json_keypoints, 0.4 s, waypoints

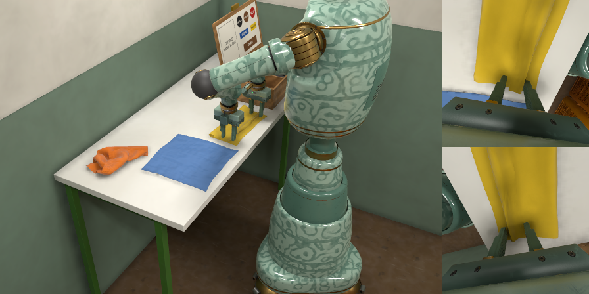R 328 -104 20, 0 0 -100, 100 -6 0, 36. L 348 114 20, 1 0 -100, -100 3 -1, 36. Base. Camera -387 1530 1075, 39 -72 -57, -88 -48 0
{"right": {"points": [328.3, -104.6, 139.8, 300.4, -102.6, 19.9, 355.9, -105.7, 19.8]}, "left": {"points": [347.1, 114.6, 139.6, 320.1, 115.1, 19.4, 375.8, 113.6, 19.8]}, "base": [0.0, 0.0, 0.000]}

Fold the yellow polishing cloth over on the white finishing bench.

{"right": {"points": [280.6, -104.4, 136.0, 252.4, -102.4, 16.1, 308.0, -105.6, 16.0]}, "left": {"points": [299.0, 116.8, 135.9, 271.9, 117.3, 15.8, 327.7, 115.8, 16.1]}, "base": [-0.2, 0.2, 0.001]}
